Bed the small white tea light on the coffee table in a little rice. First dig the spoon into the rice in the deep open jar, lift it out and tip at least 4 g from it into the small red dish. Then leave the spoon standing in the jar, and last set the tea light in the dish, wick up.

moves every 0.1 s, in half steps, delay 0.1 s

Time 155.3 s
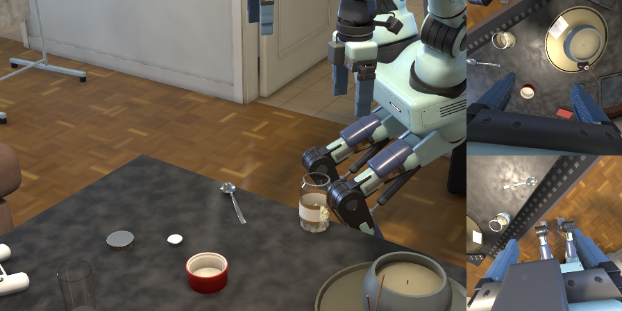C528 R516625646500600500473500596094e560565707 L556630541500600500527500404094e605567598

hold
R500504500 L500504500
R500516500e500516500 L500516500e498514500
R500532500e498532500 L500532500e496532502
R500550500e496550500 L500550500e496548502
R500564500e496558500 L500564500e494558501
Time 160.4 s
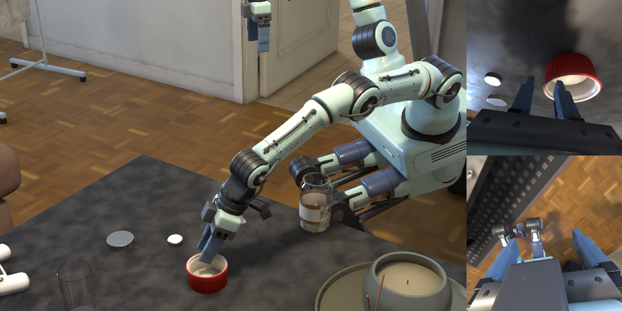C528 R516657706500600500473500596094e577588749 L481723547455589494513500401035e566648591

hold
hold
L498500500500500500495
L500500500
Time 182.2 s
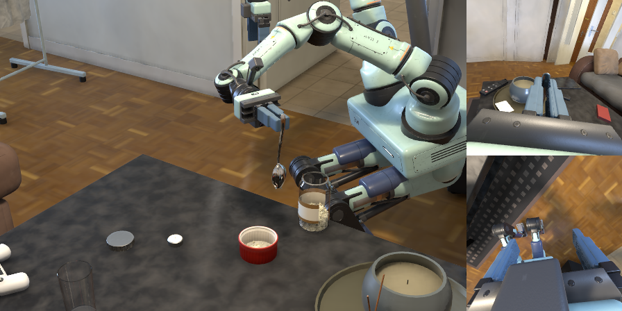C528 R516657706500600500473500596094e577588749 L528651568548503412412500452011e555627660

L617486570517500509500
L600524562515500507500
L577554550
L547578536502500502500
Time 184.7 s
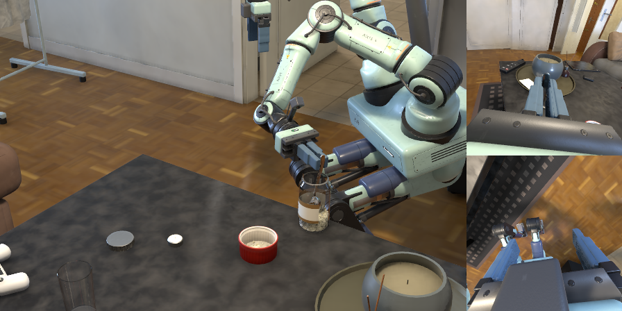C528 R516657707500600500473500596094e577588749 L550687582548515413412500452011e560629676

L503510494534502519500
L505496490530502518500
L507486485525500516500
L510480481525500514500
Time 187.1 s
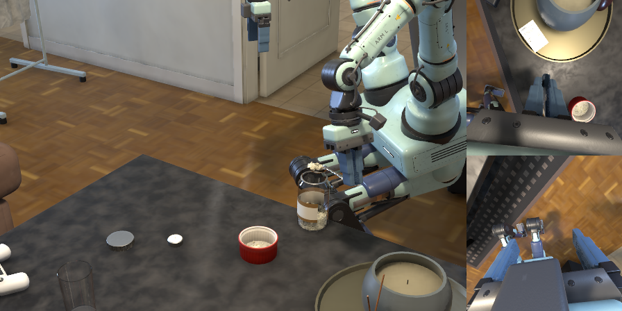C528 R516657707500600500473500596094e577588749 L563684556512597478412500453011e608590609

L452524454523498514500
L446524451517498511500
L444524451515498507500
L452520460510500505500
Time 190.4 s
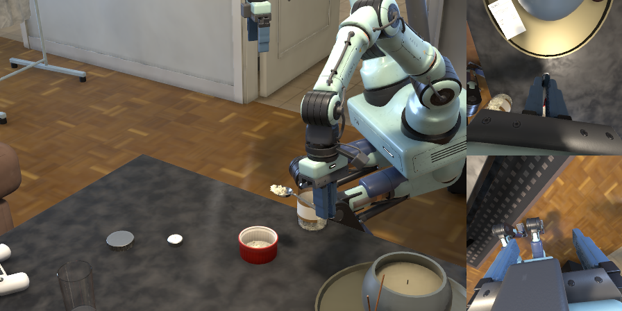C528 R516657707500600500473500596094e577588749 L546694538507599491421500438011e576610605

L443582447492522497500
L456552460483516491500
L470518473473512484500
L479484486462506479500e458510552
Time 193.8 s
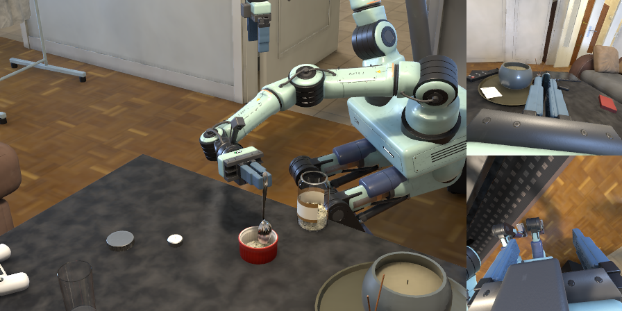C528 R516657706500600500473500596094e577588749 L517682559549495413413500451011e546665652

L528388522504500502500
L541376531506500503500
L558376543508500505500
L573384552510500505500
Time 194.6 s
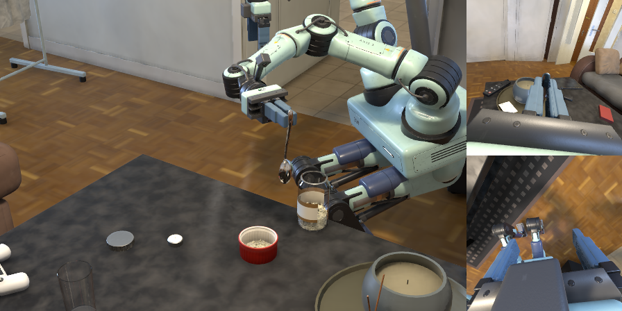C528 R516657707500600500473500596094e577588749 L532650570548504412412500452011e556637675

L589524558517500509500
L570556546515500507500
L545580530
L524592518506500503500
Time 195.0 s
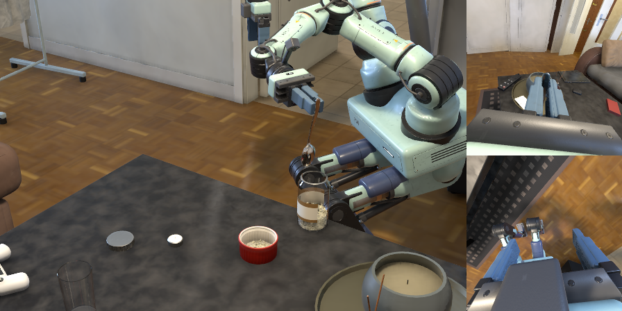C528 R516657707500600500473500596094e577588749 L548652581547515413412501453011e568629689

L511600509
L504602504504498504500
L502598500e478546498
L502588498504500502500e482542500
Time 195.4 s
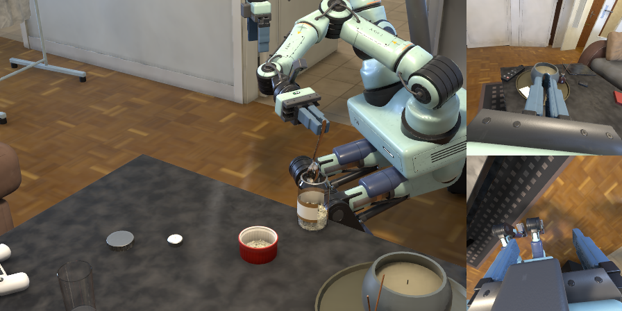C528 R516657707500600500473500596094e577588749 L550667583547518414412500452011e566635690

L502570500504500502500e486534499
L502550500504500502500e490522497
L500530500
hold
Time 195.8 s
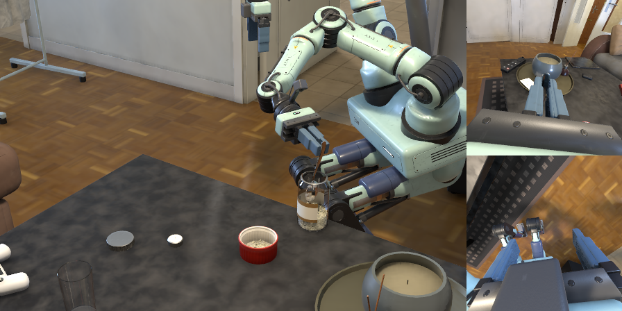C528 R516657706500600500473500596094e577588749 L550677582547520414412500452011e564639690

hold
L500502500
hold
hold
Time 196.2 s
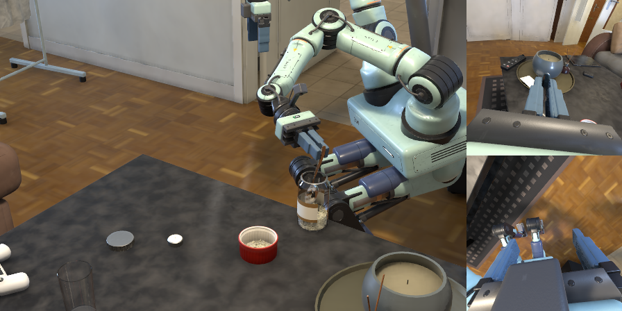C528 R516657706500600500473500596094e577588749 L550679582547521414412500452011e563640689

hold
hold
hold
hold
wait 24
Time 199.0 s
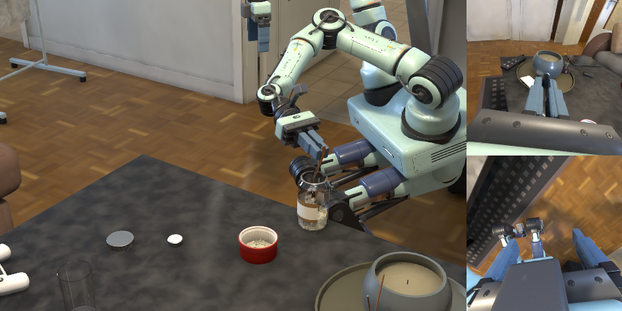C528 R516657706500600500473500596094e577588749 L550679582547521414412500452011e563640689

hold
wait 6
L500504500
L498510500
L498520502502500502500
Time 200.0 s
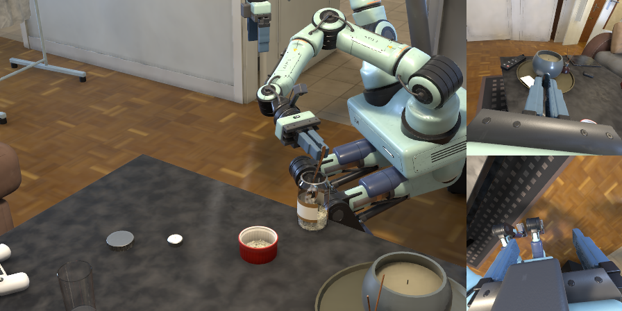C528 R516657707500600500473500596094e577588749 L550680582547521414412500452011e563640689

L498528504
L498532504
L498534504
L498528502502500500500
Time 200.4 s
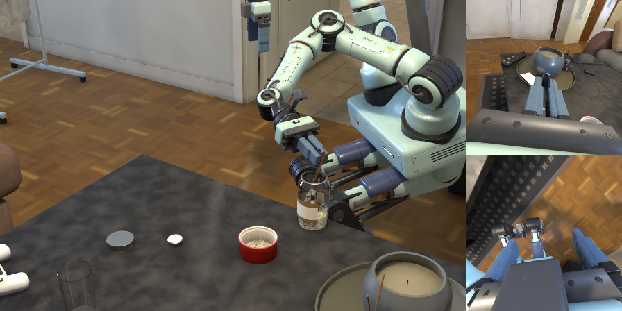C528 R516657707500600500473500596094e577588749 L550684583547522414412500452011e563641689

L498522502502500500519
L498514502
hold
hold
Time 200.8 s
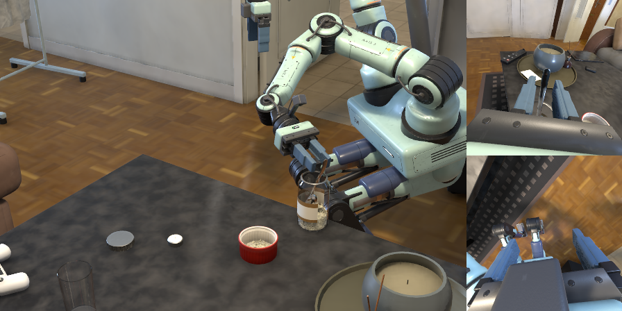C528 R516657707500600500473500596094e577588749 L549687583547522414412501452030e562643689

hold
hold
hold
hold
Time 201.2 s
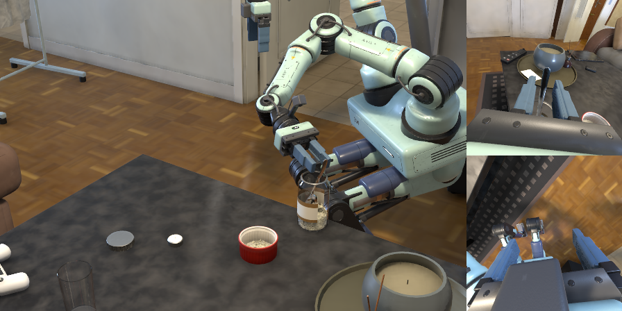C528 R516657707500600500473500596094e577588749 L549687583547522415412501452030e562643689

hold
hold
hold
hold
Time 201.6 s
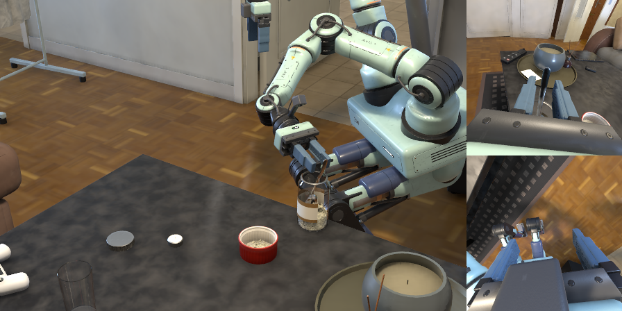C528 R516657707500600500473500596094e577588749 L549687583547522415412501452030e562643689

hold
hold
hold
hold
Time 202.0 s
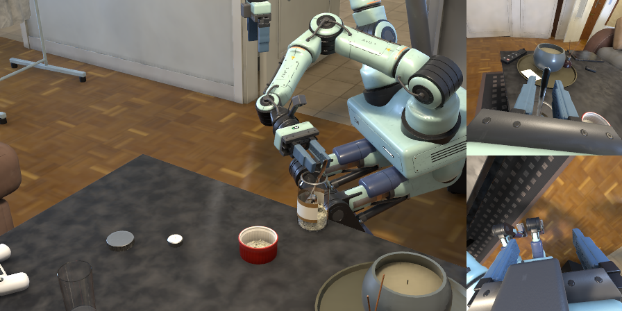C528 R516657707500600500473500596094e577588749 L549687583547522415412501452030e562643689

hold
hold
hold
L496496504
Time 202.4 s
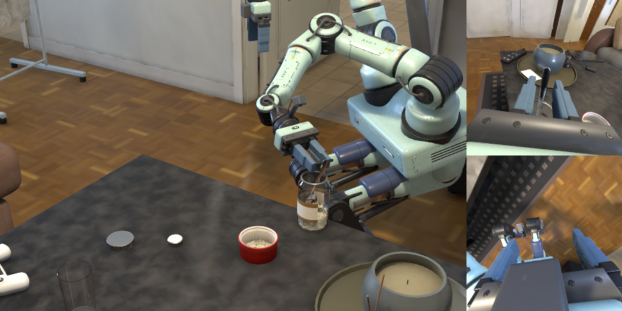C528 R516657707500600500473500596094e577588749 L549687583547522415412501452030e562643689

L493492511
L486484521502504502500
L480476528504508502503
L468474527508518505500
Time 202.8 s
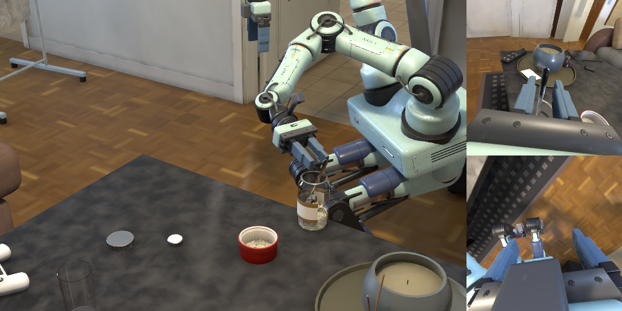C528 R516657706500600500473500596094e577588749 L548685586545523414411501454033e564641690

L458478520515528507500e534454521
L441490509521542508500
L428502498527554510505
L411516490533560507500
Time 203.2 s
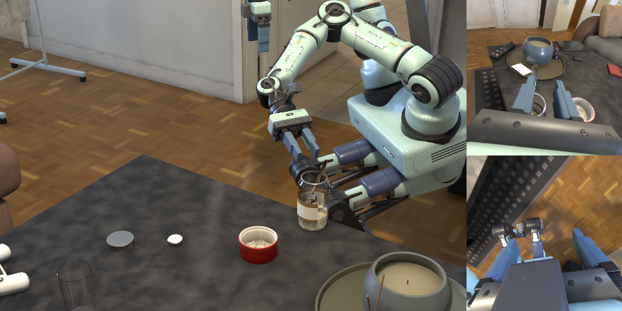C528 R516657707500600500473500596094e577588749 L541683588531531410405501468038e567636692

L396528485535564505500
L382540482536566503500
L372548481536566501505
L364556478538566497500
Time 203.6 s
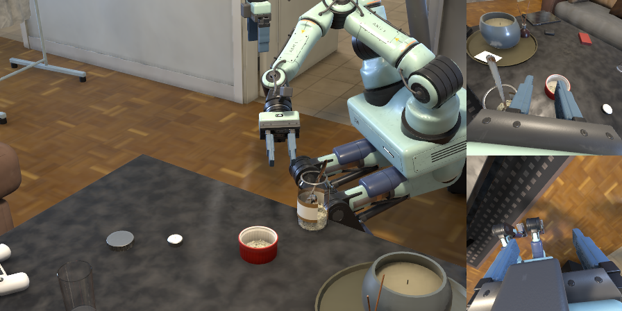C528 R516657707500600500473500596094e577588749 L525687585499549413400501501043e569625688

L355562476538568493503
L353568473535568491500
L351570473535568489503
L353572473533568485500
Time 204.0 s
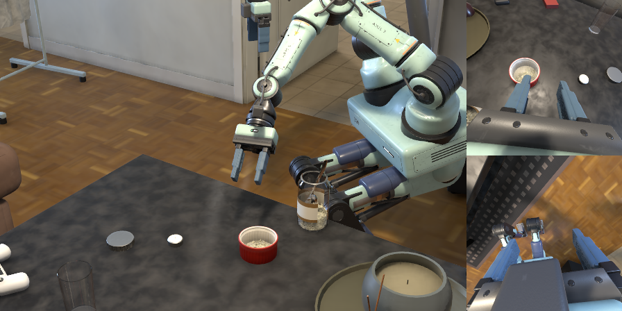C528 R516657707500600500473500596094e577588749 L503698582473566429407502537049e564617669

L357568470531566483503e473514284
L369562469527564484500e480542293
L383556470525560482500e488568310
L395554471521554482500
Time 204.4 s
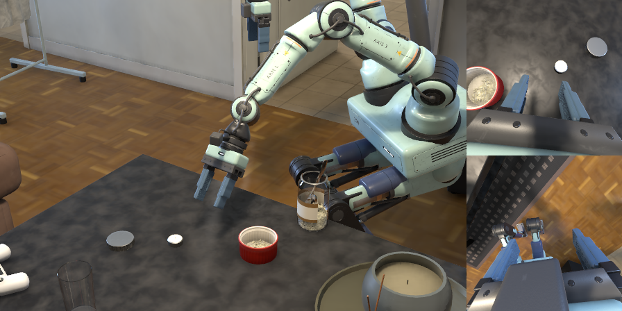C528 R516657707500600500473500596094e577588749 L481710578460579454426502567052e558618637

L405556470519548484500
L423556471515536487500
L443552473511524491500
L466538481
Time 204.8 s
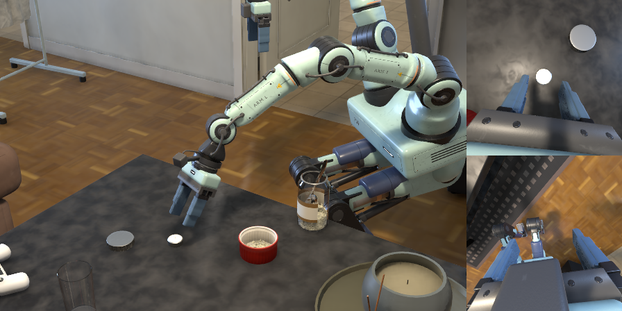C528 R516657706500600500473500596094e577588749 L466719574458586471444501583052e555634615

L483524489504506498500
hold
hold
hold
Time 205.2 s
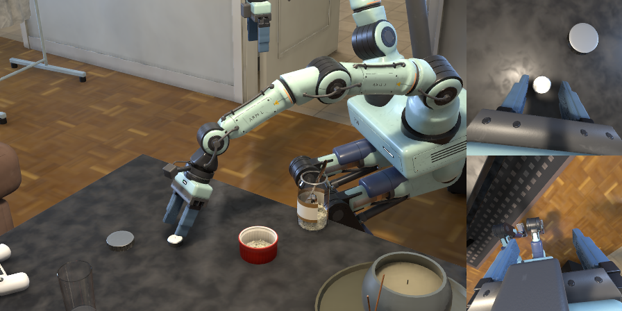C528 R516657706500600500473500596094e577588749 L463722572459588475448500585052e554646611

hold
hold
hold
hold
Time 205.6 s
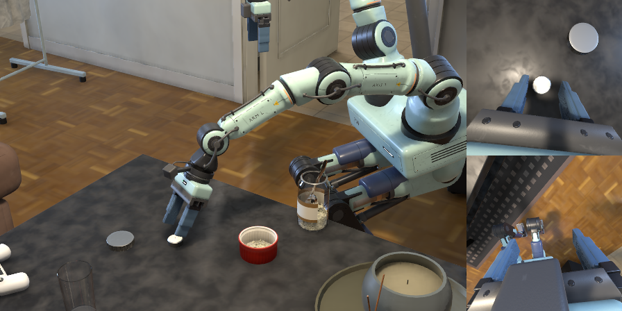C528 R516657706500600500473500596094e577588749 L463722572459588475448500585052e554646611

hold
hold
hold
L498508496
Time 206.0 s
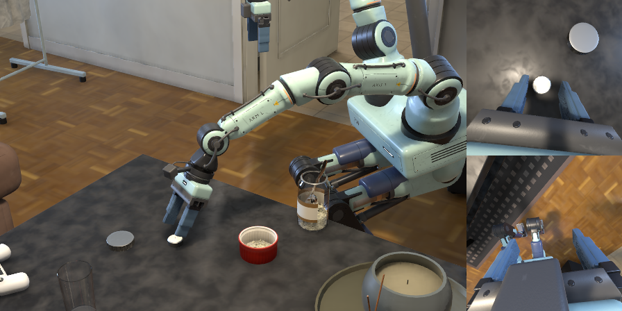C528 R516657706500600500473500596094e577588749 L463723572459588475448500585052e554646611

L495518494
L493532491
L493538491
L493534493
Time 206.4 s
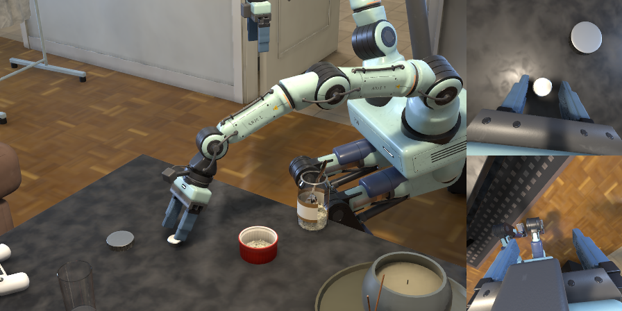C528 R516657707500600500473500596094e577588749 L462726571459588475448500585052e553651611

L494526495
hold
hold
hold
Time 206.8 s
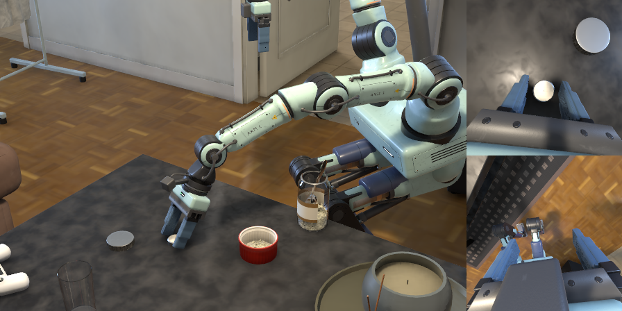C528 R516657706500600500473500596094e577588749 L462729571459588475448500585052e553655611

L500502502500500500497
hold
hold
L500500500500500500497
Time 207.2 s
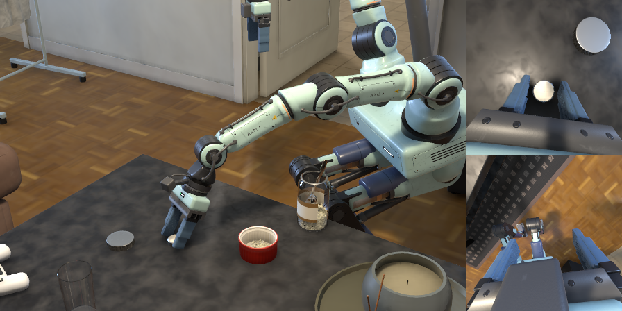C528 R516657707500600500473500596094e577588749 L462730571459588475448500585049e553655611

hold
L500500500500500500497
hold
L500500500500500500497
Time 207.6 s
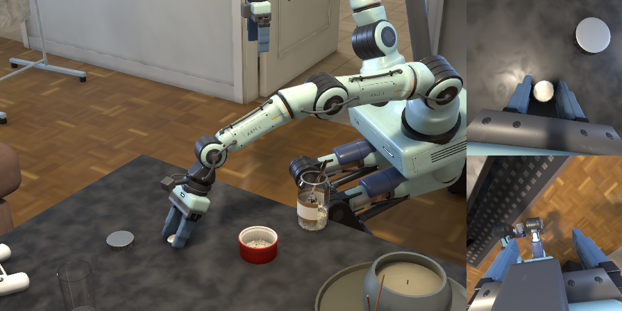C528 R516657707500600500473500596094e577588749 L462730571459588475448500585043e553655611

hold
L500500500500500500497
hold
L500500500500500500497
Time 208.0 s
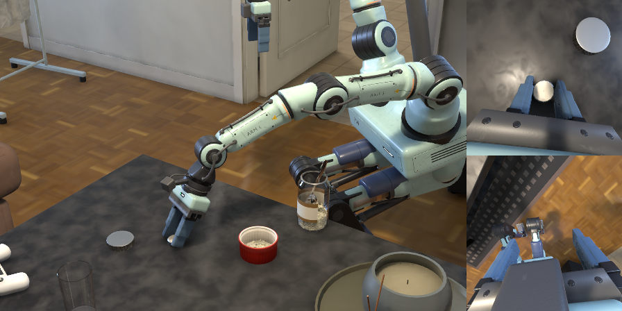C528 R516657707500600500473500596094e577588749 L462730571459588475448500585037e553655611

hold
L500500500500500500497
hold
hold
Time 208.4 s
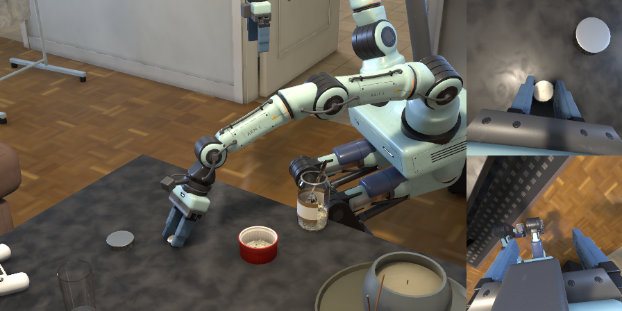C528 R516657707500600500473500596094e577588749 L462730571459588475448500585035e553655611

hold
L508490501
L518480502
L538460503500498500500
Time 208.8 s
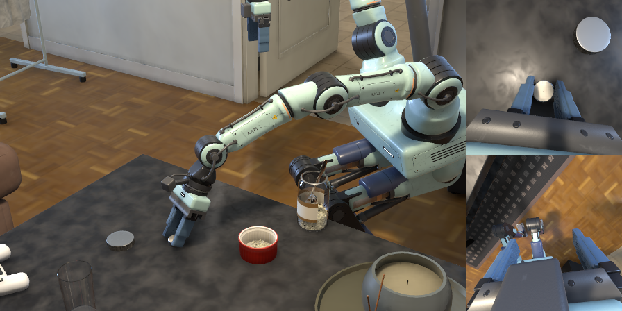C528 R516657706500600500473500596094e577588749 L462729571459588475448500585035e553655611

L560446501500496498500
L586438497502490498500
L608436493504488496500
L623442485504484496500
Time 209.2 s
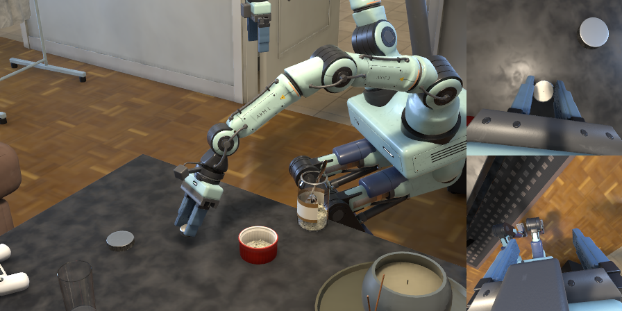C528 R516657707500600500473500596094e577588749 L471721571460588474445500584035e556638610

L632452476503482494500
L638468470505480494500
L637480464505480494500
L627496461505480494500
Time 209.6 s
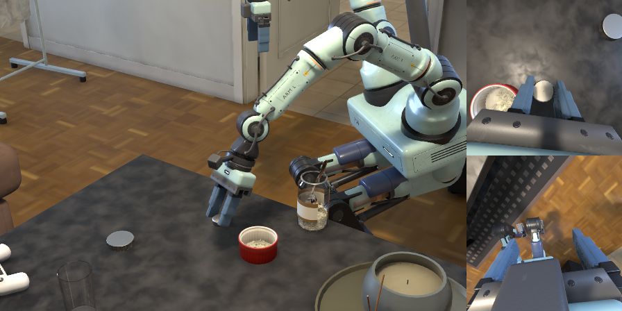C528 R516657707500600500473500596094e577588749 L494713566465589472436500577035e569616608

L609506462505482494500
L583514467505484494500
L558516475504488496500
L533512485
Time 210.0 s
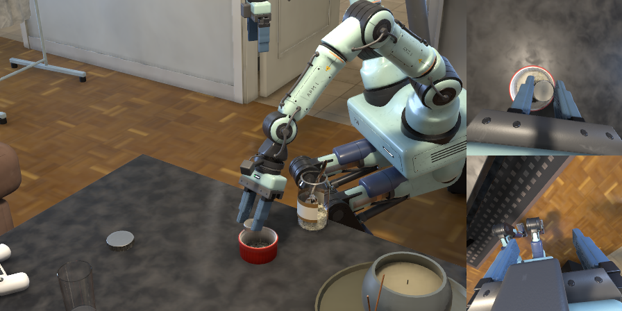C528 R516657706500600500473500596094e577588749 L509715561470591471430500571035e575611606

hold
L506504495
hold
hold
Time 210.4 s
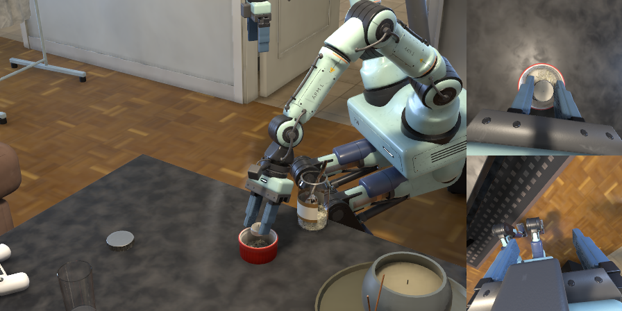C528 R516657706500600500473500596094e577588749 L511715560471591471429500570035e575611605

hold
hold
hold
hold
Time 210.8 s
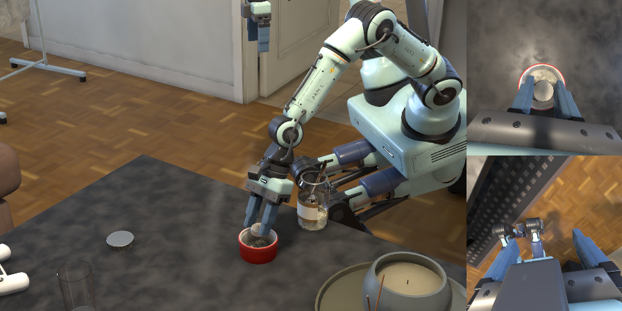C528 R516657706500600500473500596094e577588749 L511716560471591471429500570035e575611605

hold
hold
hold
L500506500
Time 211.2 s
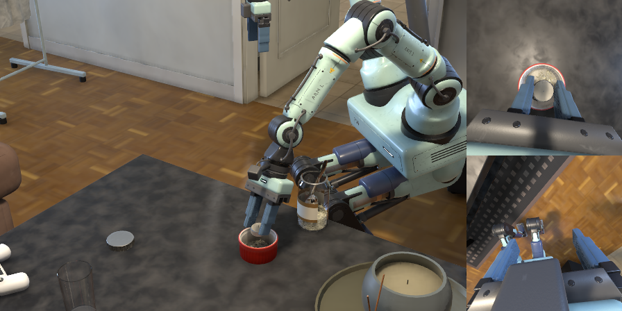C528 R516657706500600500473500596094e577588749 L511716560471591471429500570035e575611605

L502514498
L502526498
L502536498
L502542498
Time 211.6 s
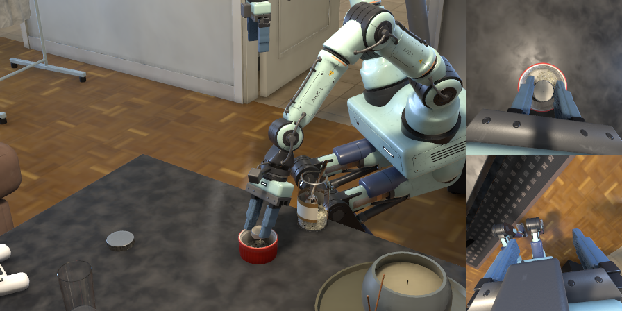C528 R516657706500600500473500596094e577588749 L511718560471591471429500570035e575612605

L502544498
L502538498
L500530500
L500520500
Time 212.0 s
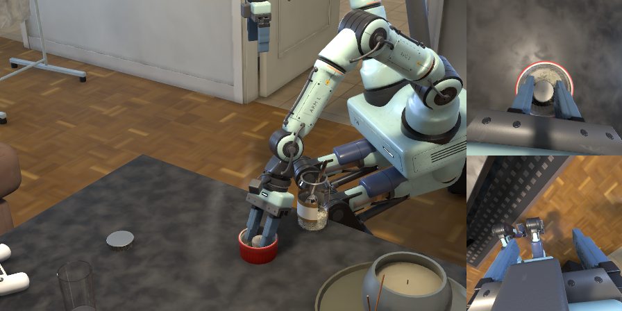C528 R516657706500600500473500596094e577588749 L512724559471591471429500570035e572616604

L500512500
L500508500
hold
hold
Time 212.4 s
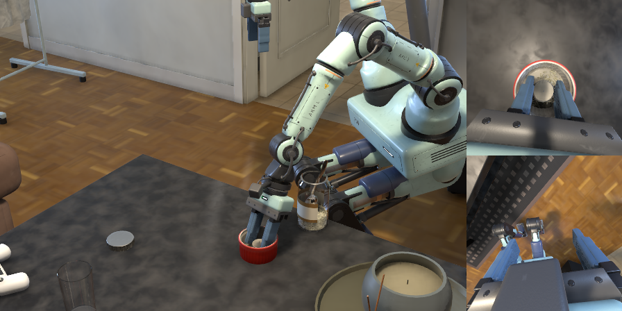C528 R516657707500600500473500596094e577588749 L511726560471591471429500570035e571617604

hold
hold
L500500500500500500503
hold
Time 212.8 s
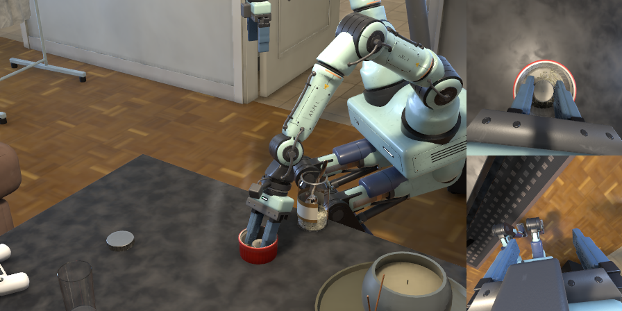C528 R516657707500600500473500596094e577588749 L511727560471591471429500570035e571617604

hold
hold
hold
hold
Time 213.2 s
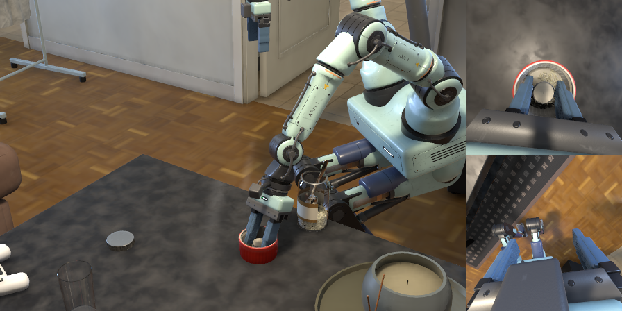C528 R516657707500600500473500596094e577588749 L511727560471591471429500570038e571617604

hold
L500496500
L502490502
L502476504
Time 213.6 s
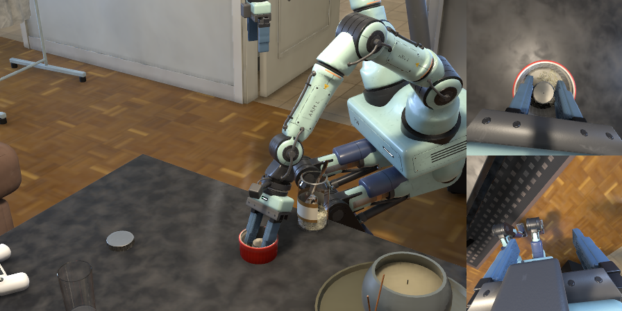C528 R516657706500600500473500596094e577588749 L512726560471591471429500570038e571617604

L505462506e513472513
L506442505
L506422505
L507402507
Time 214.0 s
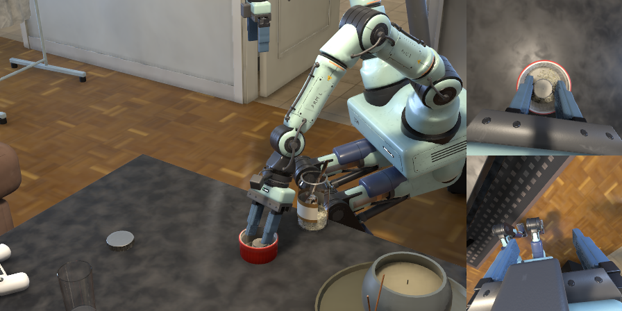C528 R516657706500600500473500596094e577588749 L512720560471591471429500570038e573614605

L506390505
L505400506
L504420504
L502450502
